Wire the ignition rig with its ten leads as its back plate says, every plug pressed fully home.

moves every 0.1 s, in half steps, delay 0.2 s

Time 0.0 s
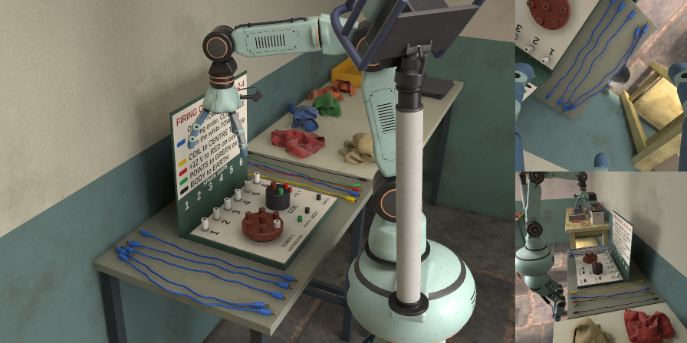C528 R479655583500600500467500406142t500418647i571541647m429541647e564588566

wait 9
Rt500501500i499500500m501500500
R500500500499506504500t500512500i490494500m510494500
R500500500500514508500
R503500500499522513500t500511499i491495499m509495499
R503502500497530520500t500507499i491495499m509495499
R503502500496536524500t500506500i490495500m510495500
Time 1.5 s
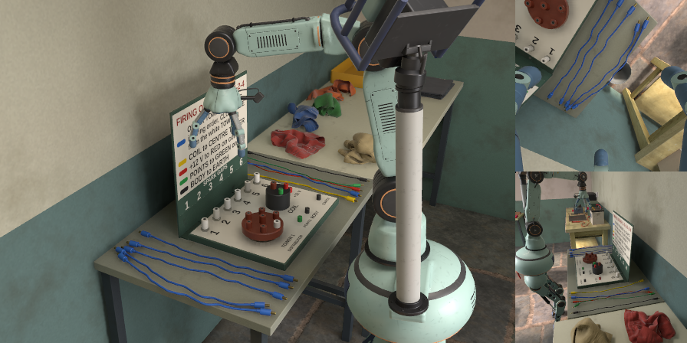C528 R479655583497600500462499407129t500428647i563536647m437536647e566588566

R504502499496542527500t500505500i490494500m510494500
R503502500498546528500t500505500i489494500m511494500
R503502500498546528500t500507500i490494500m510494500
R504502499498544528500t500508500i490494500m510494500
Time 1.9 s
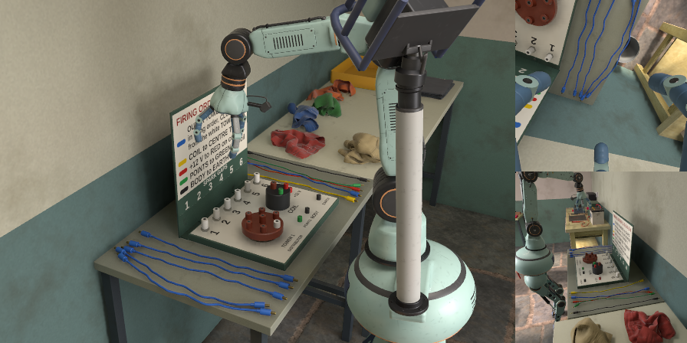C528 R479655583480598501440489421107t500436647i552530647m448530647e576586564

R504504499498544528500t500509500i490494496m510494496
R501502499498538525500t500509500i490494493m510494493
R501502499497532520500t500509500i489494488m511494488
R501502499497524514500t500510498i489494489m511494489
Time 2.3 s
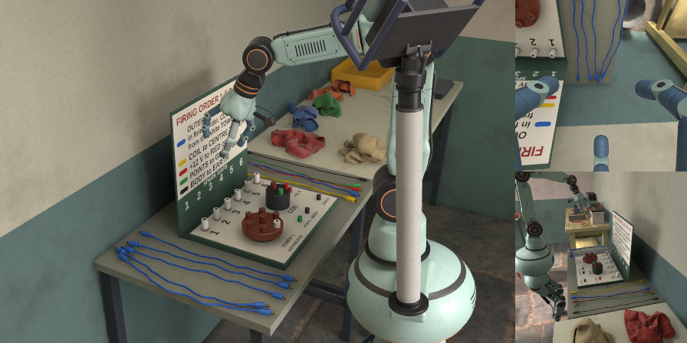C528 R479656583462592509421473445082t500445647i540523646m460523646e587585562

R501502499499516510500t500512493i490494493m510494493
R500500500500508506500t500512490i491494497m509494497
Rt500512488i495497499m505497499
Rt500510493i496497500m505497500
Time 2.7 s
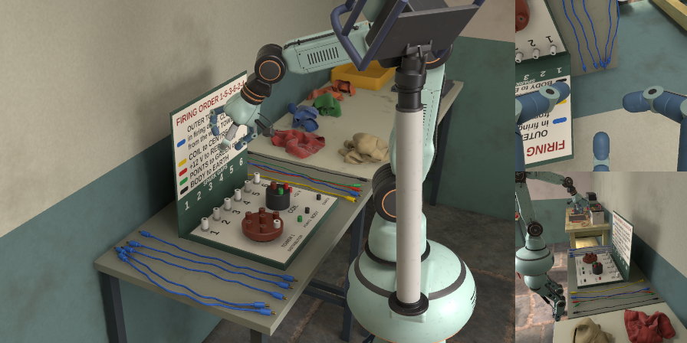C528 R479656583453587516416462460052t500458644i526515633m474515633e593585562

Rt500508496
Rt500506499i498499500m502499500
Rt500505500
Rt500502501 B500499499
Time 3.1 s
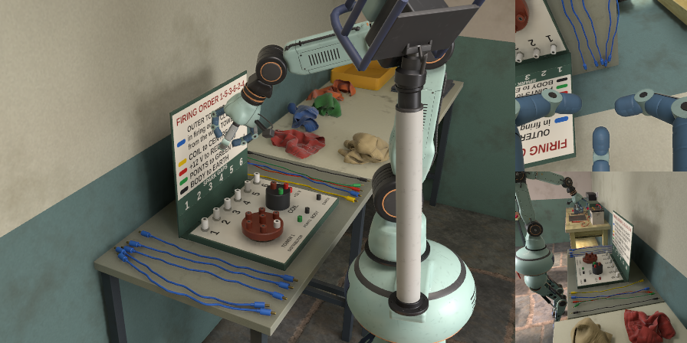C528 R479656583453587516416462461034t500472633i520511633m480511633e593585562

Rt500503500 B499494497
B499488494
B498482491
R501500504 B497477488
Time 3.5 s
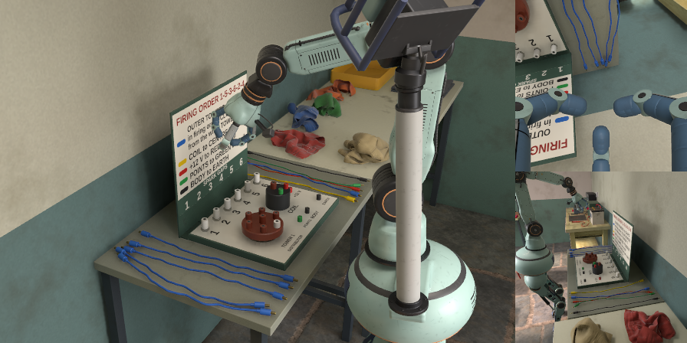C528 R479656584453587517416462461030t500476633i519511633m481511633e594585563

B497473486
B496469484
B496466482
B496465481
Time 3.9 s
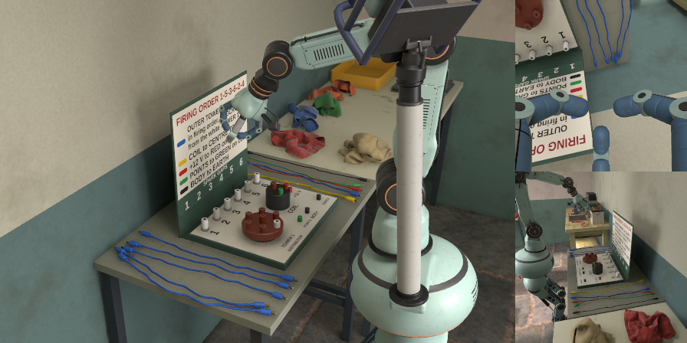C528 R484656596453587518415462464028t500478633i519511633m481511633e598585571

B496465481
B496464481
B496467483
B496470484
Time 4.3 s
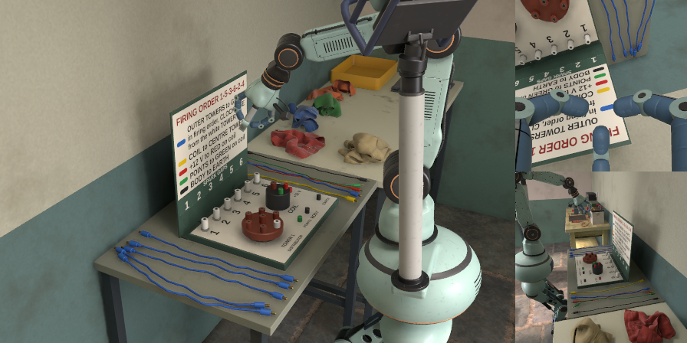C528 R492656613454587520413462468028t500478633i519511633m481511633e605585584

B497475487
B497479489
B498484492
B499490495
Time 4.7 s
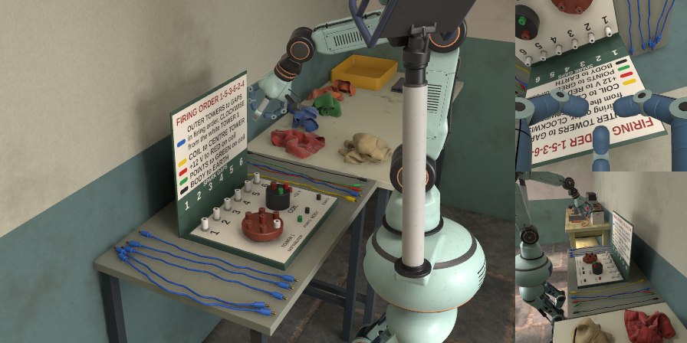C528 R502656631455587523412462473028t500478633i519511633m481511633e612585594

hold
hold
hold
hold
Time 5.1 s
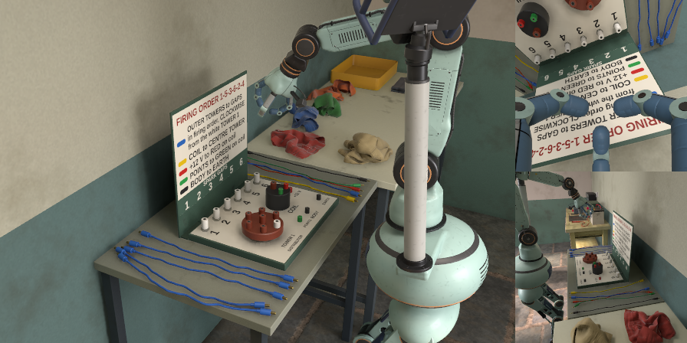C528 R505656637456587523411461475028t500478633i519511633m481511633e615585598

hold
hold
hold
R500502500
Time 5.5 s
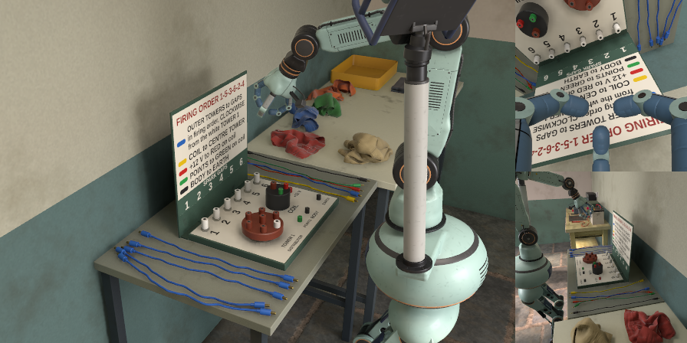C528 R505656637456587524411462475028t500478633i519511633m481511633e614585598

R500512500e500510500
R501528499e500526500
R503542497499500499500e500542500
R504548499e500548500
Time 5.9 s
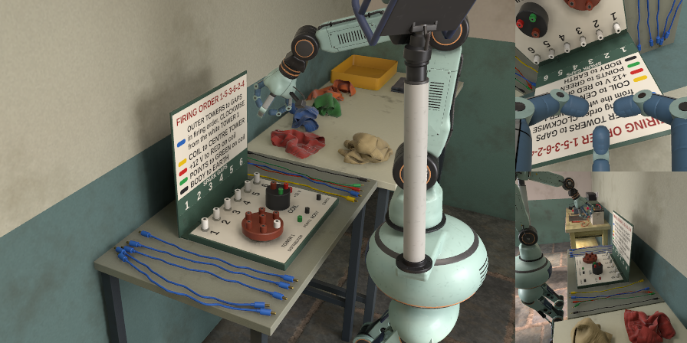C528 R504657637456587524411462475028t500478633i519511633m481511633e614586598

R500548500e500548500
R497544503e501544501
R499542501e501542501
R500536500e503540500
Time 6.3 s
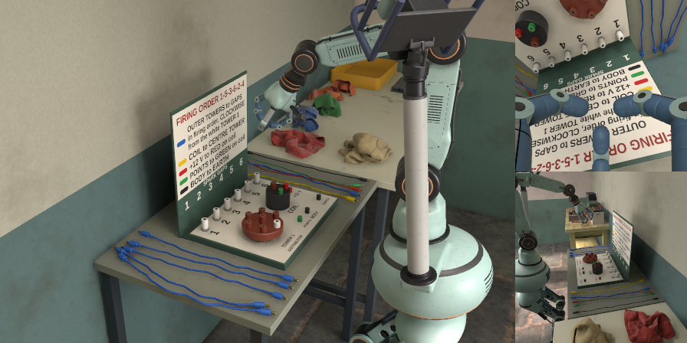C528 R505666636457587523411462475028t500478633i519511633m481511633e614595598

R500536500501500501500e501540501
R499536501e501538501
R497534500e501538501
R499522499e503534500
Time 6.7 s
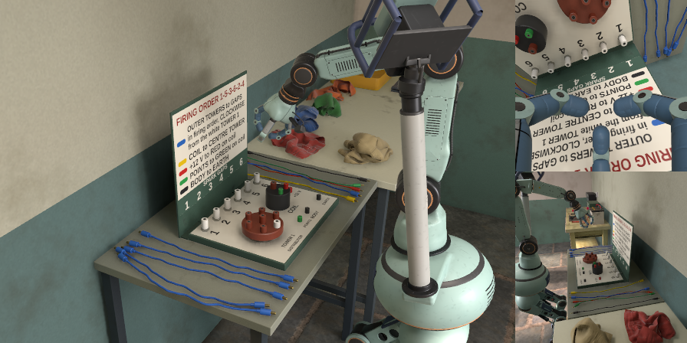C528 R505676637456587523411462475028t500478633i519511633m481511633e614604598

hold
hold
R499502501
hold
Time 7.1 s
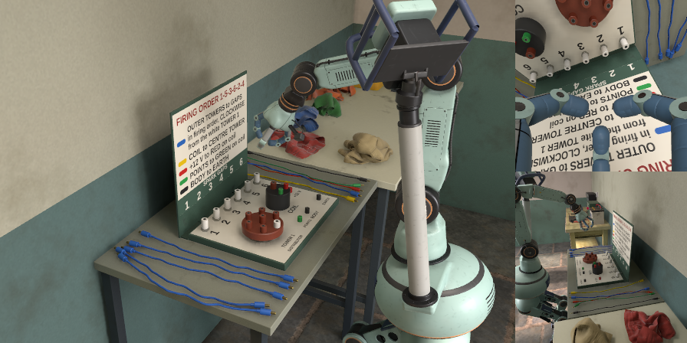C528 R505680636456587524411462475028t500478633i519511633m481511633e615611598

hold
R501508484t500500499i499499499m501499499
R499516466497500497500t500506497i491495495m509495495
R498524445494502489500t500504500i496498500m503498500
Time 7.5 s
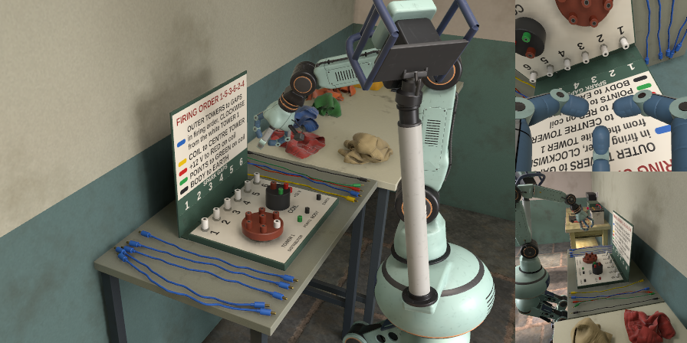C528 R505680637456587524411462475028t500478633i519511633m481511633e615611598

R495534428490504482500t500508496i490494494m510495494
R492548414485508472500t500500501i501501502m498501502
R493560407481510465500t500505497i492495495m508495495
R493570407481510462500t500497503i505503504m496502504
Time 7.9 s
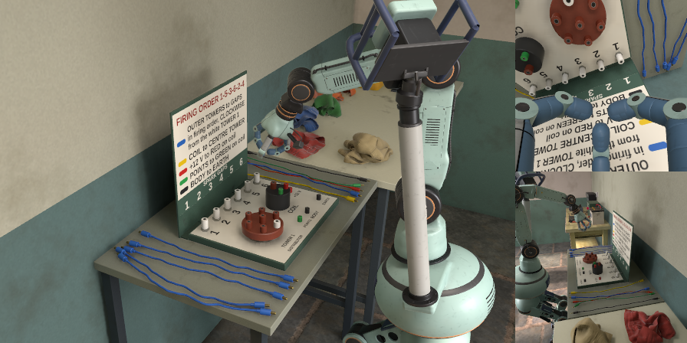C528 R504685626463590521408467478016t500483631i513508630m487508630e612611601

R494576408482510461500t500498502
R494578408485510461500
R494574411487510462500
R493574407487512462500
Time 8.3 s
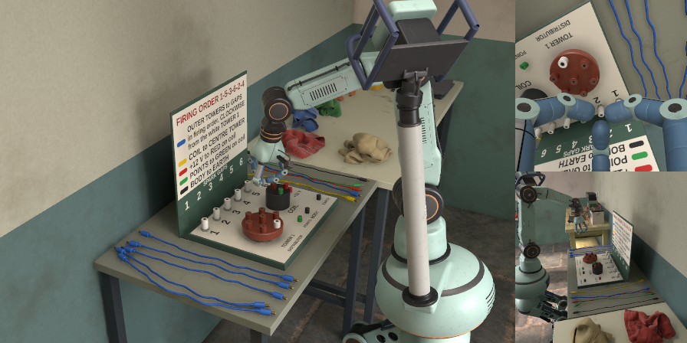C528 R504698608486598512402488487012t500484631i511506630m489506630e593613603

R491572403488512461500
R487568401492510462500
R487568401494510463500
R490572404495510465500
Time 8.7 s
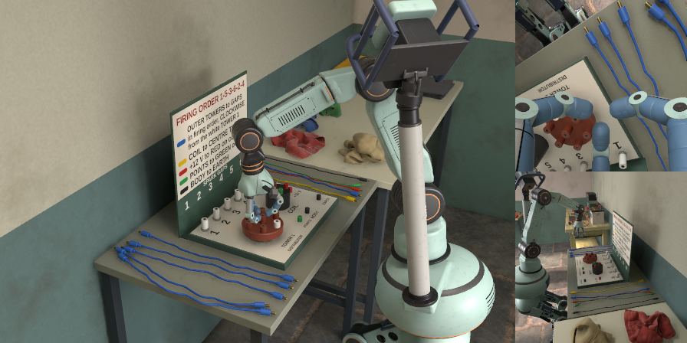C528 R503716585519598502402519496020t500482633i516509633m485508633e570621598

R492576408497510463500
R494580417499510466500
R496584429500508472500
R499582449498504482500
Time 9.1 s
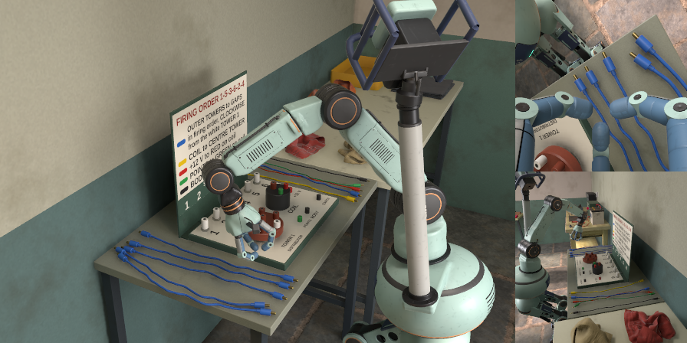C528 R502731564546589498411546502020t500482633i516509633m485508633e547637588

R500574469500502492500
R498556487
R500538497
R500522500
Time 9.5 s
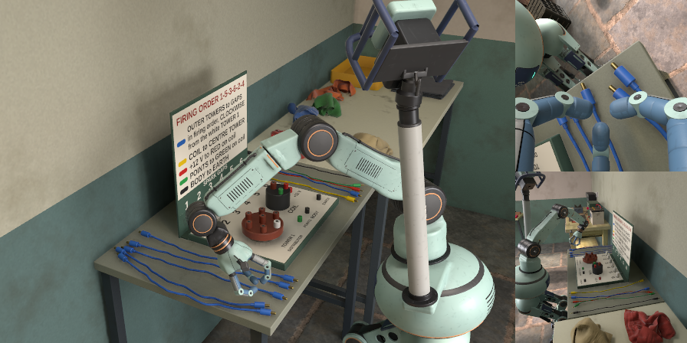C528 R501748552559581496419559506020t500482633i516509633m485508633e535653580

hold
hold
hold
R504506501t500506500i496497500m504498500
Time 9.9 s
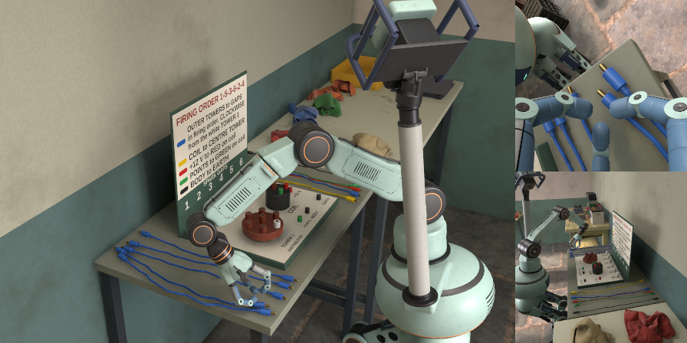C528 R501753552559581496419559506020t500482633i516509633m485508633e533656579

R510512501
R513516501i495497500m505498500
R511516500t500504500i495498500m504498500
R508516500t500505497i492496495m508496495
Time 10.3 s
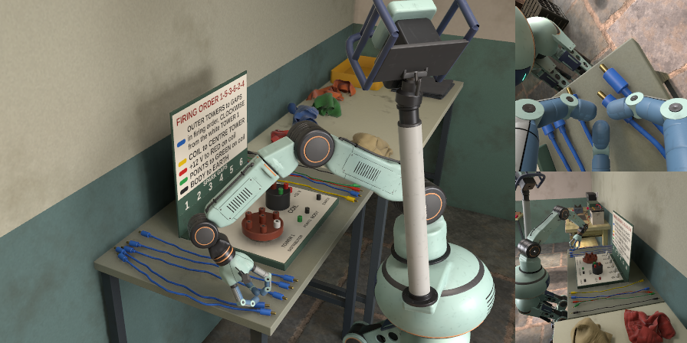C528 R503755552558581496419558506012t500487633i513507633m488507633e533655579

R506518500t500502500i498499500m502499500
R503518500t500506496i491495494m509495494
R500516500t500499502i501501502m498501502
hold
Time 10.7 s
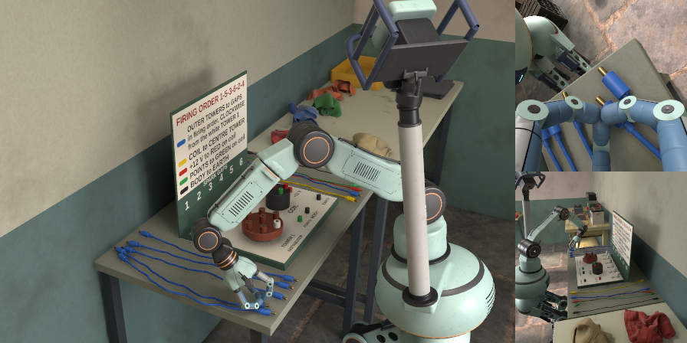C528 R504759552558581496419558506002t500491631i508504631m493505631e533656579

hold
Ri502503503
Ri503504503m499503502
Rm499503503
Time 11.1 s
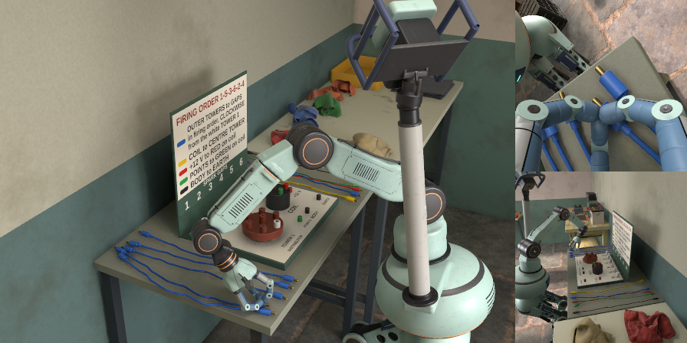C528 R504760552558581496419558506002t500490633i507503631m492503631e533657579

R501506501i503505504m499504503
R503506511m498504503
R503506523i503505504
R503506528i502506504m498504503
R503506528i502507505
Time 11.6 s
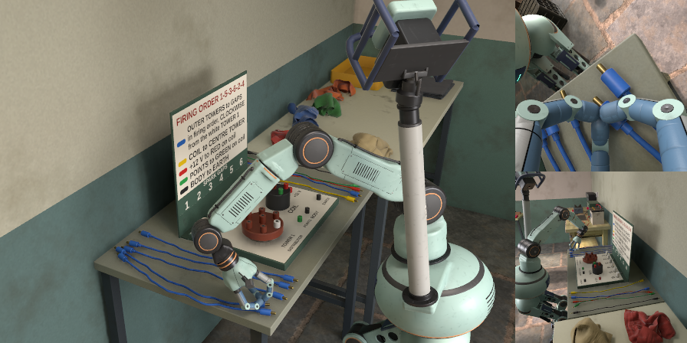C528 R504759553558581496419558506003t500490633i508503631m492504632e533656580

R505500524i503508506m500499500
R502494516i504509507m501498499
R500494508
Rm501499499
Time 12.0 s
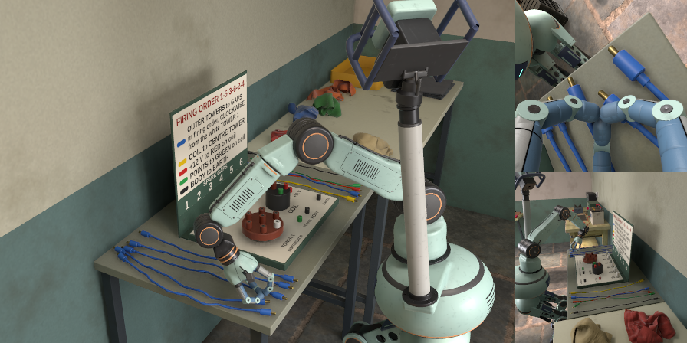C528 R505759558558581496419558506005t500490633i508504633m490506634e533655583

Ri502505502
hold
R500500500t500495499i506507500m496502499
R500492492500498497500t500492500i510509500m493504500
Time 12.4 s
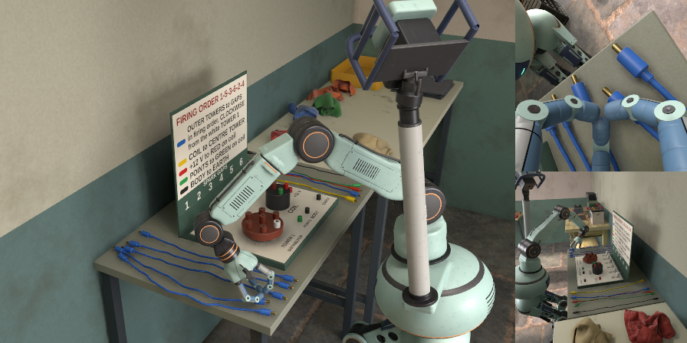C528 R505758559558581496419558506006t500490633i510507635m491505633e534654583

R500484480500494497500t500492500i510508500m493504500
R498486459500486497500i508505499
R496494443501480496500i501498499
R496500446501480496500i497495499
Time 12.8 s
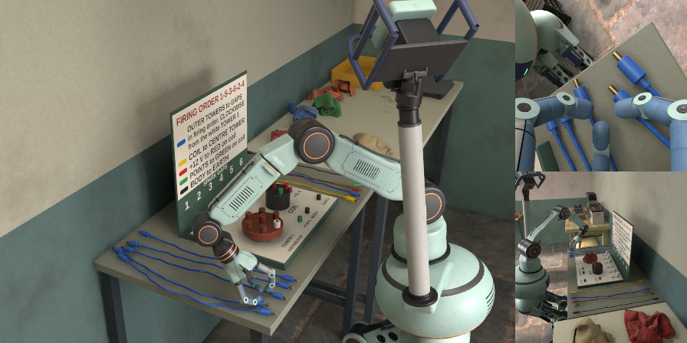C528 R505756556559581498420559503023t500482633i518515634m485509633e534654582

R498500459500486497500
R501500479499492499500i497496499
hold
hold
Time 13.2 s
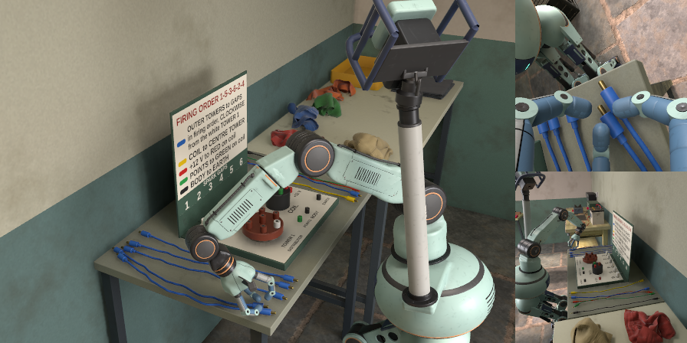C528 R504755546561579506421561493023t500481633i517511633m484509633e533659573

hold
R496514501
R494528503500498500500
R494530503
R497524500
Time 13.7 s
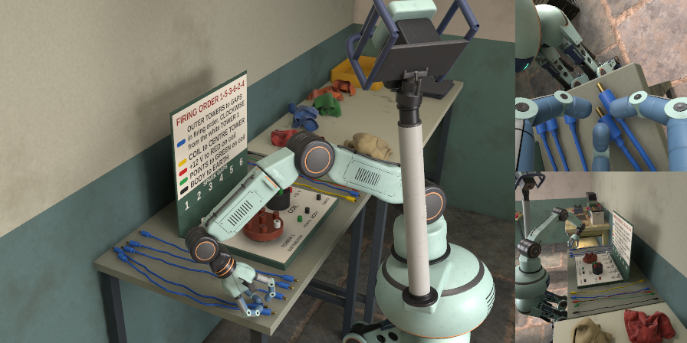C528 R504756546561579506421561492022t500481633i516509633m484509633e532660573

R500520494m498505503
R503516489m498509506
R504518493m498512507
R506520497m498514508
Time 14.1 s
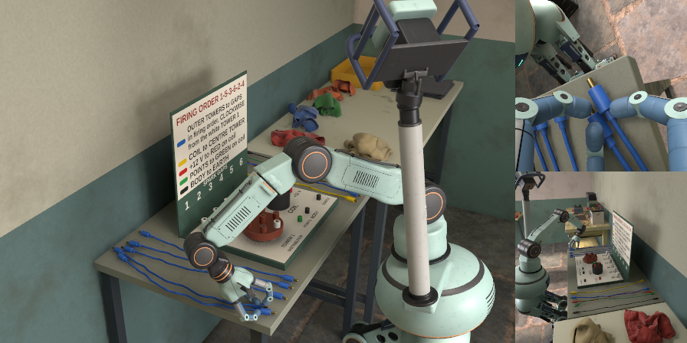C528 R503760546561579507421561492019t500481633i516509633m485501628e531663572

R506520500m497516509
R507520498m496518510
Rm495520510
Rm494522511
R507518498t500495500i505503500m488526511
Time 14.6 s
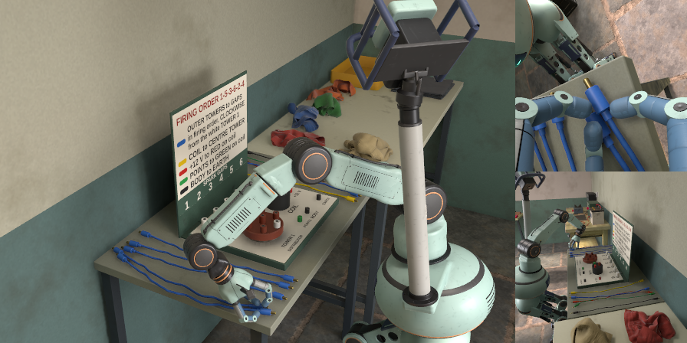C528 R502760546560580508421560492018t500481633i516509633m486499627e531663571

R507504498t500493500i506504500m484530511
R507490498m483531510
R503480500m484530508
R499478501m485525506
R499486501m488519503
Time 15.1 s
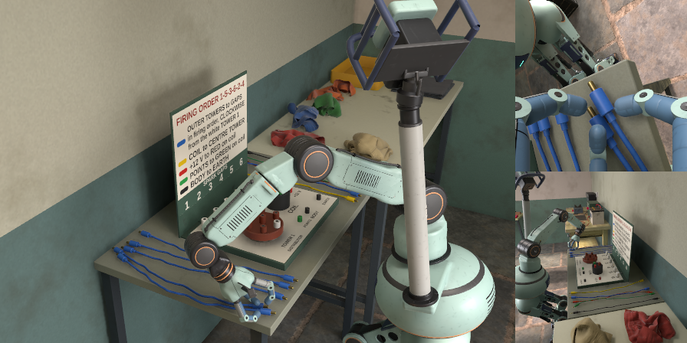C528 R503759545560580508421560492029t500476633i520512633m482506631e532661572

Rm494509501
Rm499502500
Rm507489498
Rm509485497
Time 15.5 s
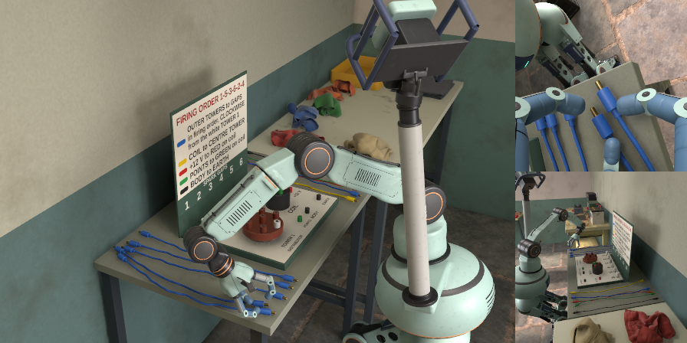C528 R503755545561579507421561492049t500474633i522513633m468534637e532660572

Rm509485496
Rm504488497
hold
R500500503500502500500t500505500i495497500m503494499
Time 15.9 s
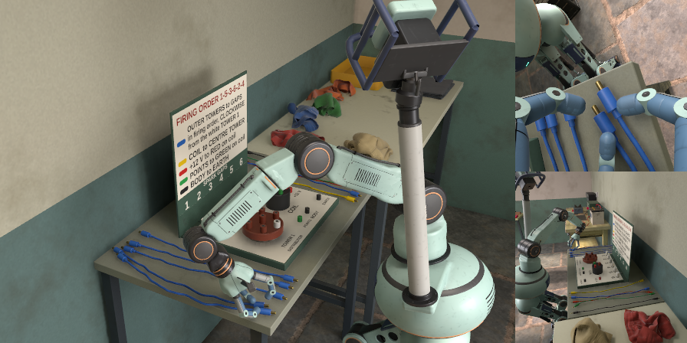C528 R503755545561579506421561492040t500474633i522513633m476521634e532660572

R497500509496506501500t500504500m504496500
R492500517492514503500t500504500m504497500
R490502524489520506500t500503500i497498500m504497500
R489504528487522507500t500503500m504498500
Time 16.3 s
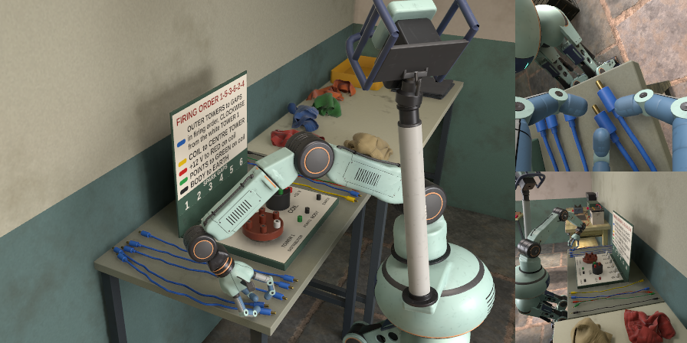C528 R503755546561579504421561492030t500477633i519511633m479512633e532659574

R488504527486522506500t500503497i493496496m507496496
R490504524487520504500t500502500i499500500m501499500
R492502520490516504500t500505497i493496496m507496496
R495502511494512503500t500500501i503501502m498501502
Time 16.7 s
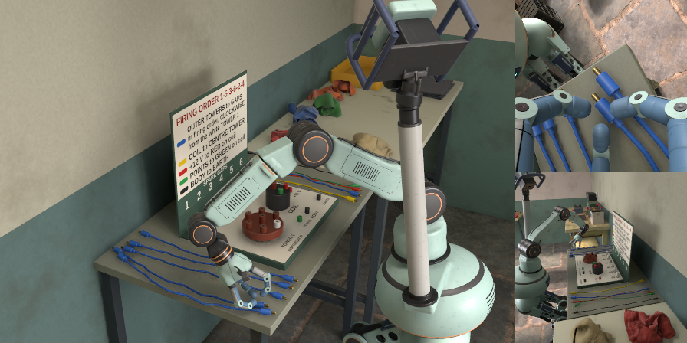C528 R501756551557581488418557499021t500481632i515509632m484509632e533656582

R497500506
hold
hold
hold
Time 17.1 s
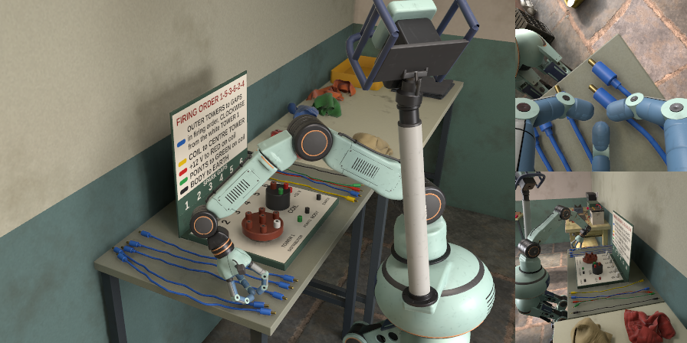C528 R499756554554582479417556504017t500483632i514508632m486508632e533654586

R501514496
R501526493499498501500
R500530494
R500528497
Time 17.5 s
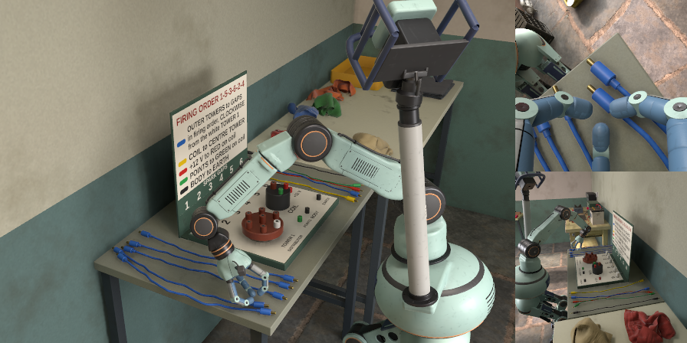C528 R499758553554582479417556504021t500482632i516509633m484509633e533654586

R500516500
Ri500501500
Rm498504502
Rm498505502
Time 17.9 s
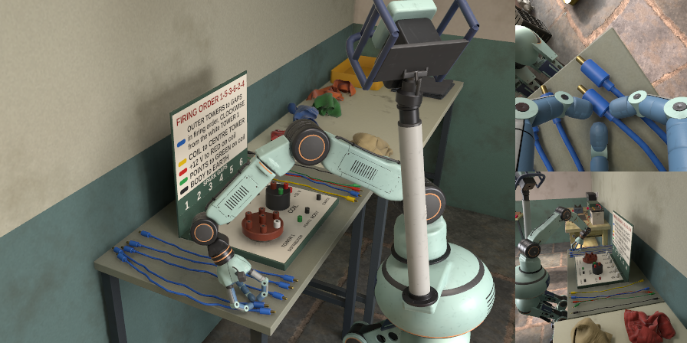C528 R499761553553582479416555503019t500482632i516508633m485506631e532657585

Rm498506503
Rt500505500i495498500m503502503
Rm503501502
R501506499t500505500i495498500
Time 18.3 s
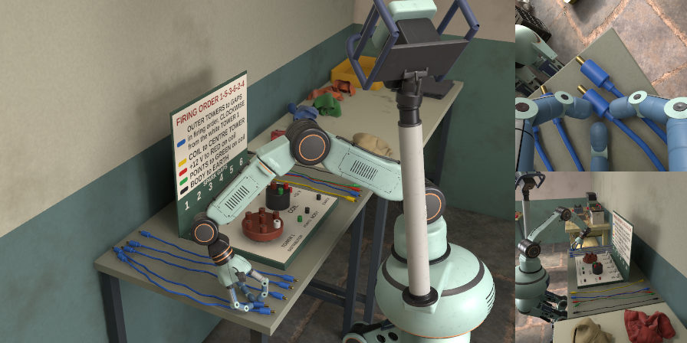C528 R499761553553583480416554503019t500482632i516509633m485506631e532656585

Rt500499500i499500499m505500500
Ri500500499m505499500
hold
Ri499499499m501501500
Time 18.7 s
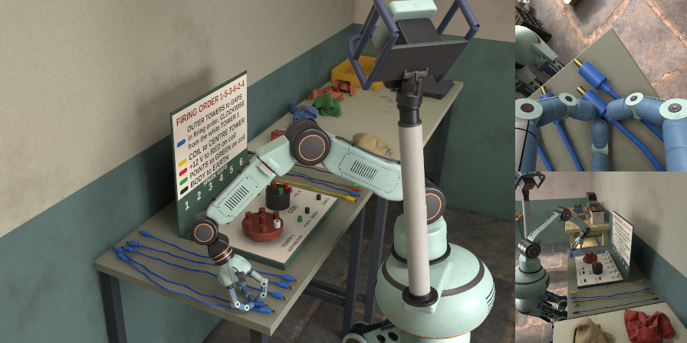C528 R499761553553582479416555503012t500485632i513507633m489505632e532657585

Rt500503499i495498498m503500498
Ri494498497m503500497
hold
Rt500503499
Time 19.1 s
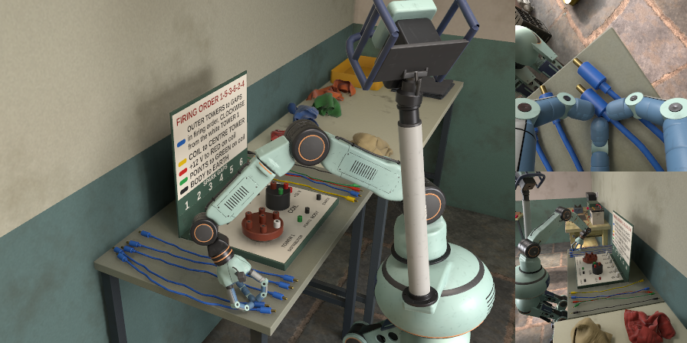C528 R499762553553582479416555503011t500484632i513507632m491504631e532657585

R503504500
Rm503500499
R506500506
R507496513
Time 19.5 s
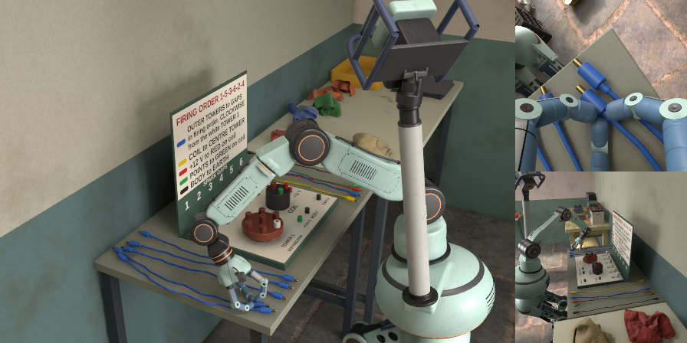C528 R499762553553582479417555503009t500487630i513507632m491504631e532657585

R509496520
R509498525t500501500i494497497m504499498
R507502524t500501500m505499498
R506506520
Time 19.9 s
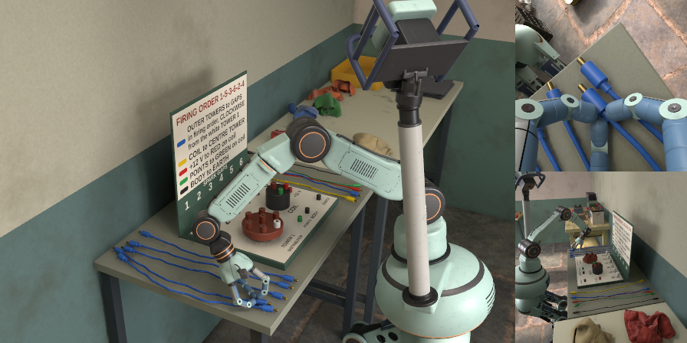C528 R501761556553582479417555503009t500488630i512507632m490503631e532655586

R504506510t500502500
Ri493497496m506499497
Rt500503499i492497495m506499496
Ri491496495m507498496
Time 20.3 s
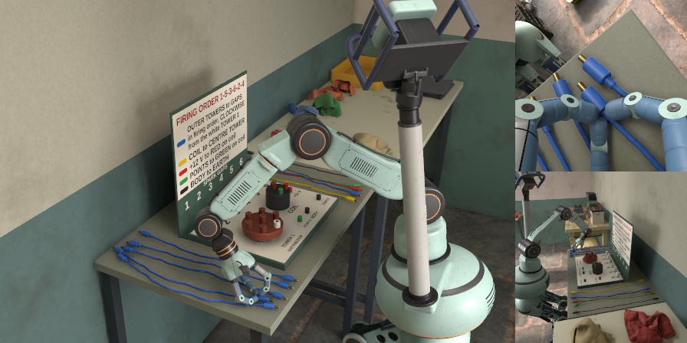C528 R502761559553582479417555503008t500487631i513506633m491503632e533654588

hold
R501504501
Rt500501500i493497495m505500496
Rt500496502i498501498m499504499
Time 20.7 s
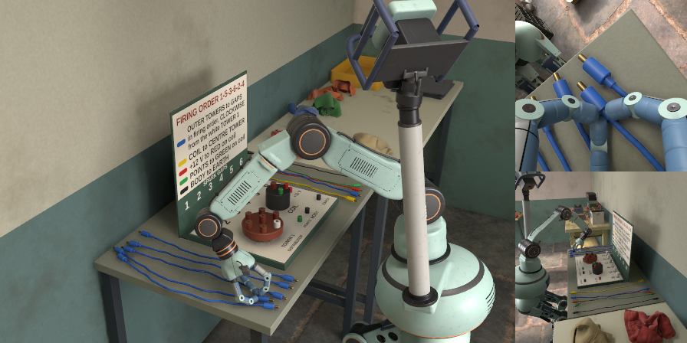C528 R501761559553582479417555503007t500489630i513506633m491502632e533654588

Rt500491503i504504500m492507501
Rt500490503i505505500m490508501
Rt500492502i506505500m489508502
Rt500497501i505504500m489509503
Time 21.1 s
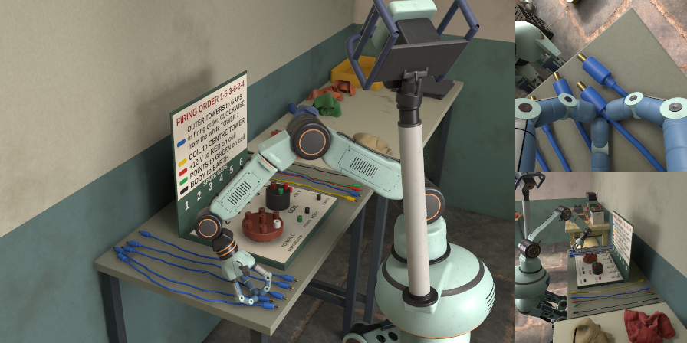C528 R502762559553582479417555503013t500483631i514507632m490504630e533654589

Rm490509504
Ri503502501m490509505
R500502500i501501501m490509505
R500500500i499500501m491509505
